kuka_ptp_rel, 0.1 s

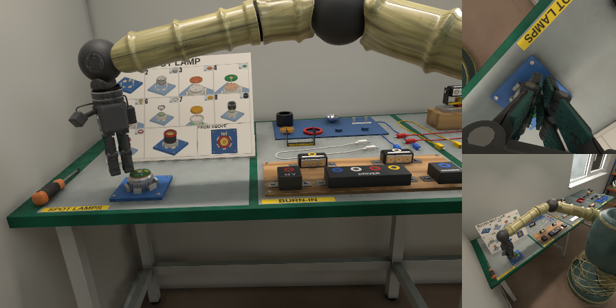R joints 110 -9 65 54 123 81 -26, 841 275 70, 0 0 -100, 99 -14 0, 4. Torso joints 397. Base. Camera 62 479 367, 79 -51 -35, -56 -82 -7

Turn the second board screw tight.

PTP_REL {A1 0.37, A2 -0.33, A3 -1.21, A4 -0.56, A5 1.16, A6 -0.38, A7 10.94}
GRIP(7.2)
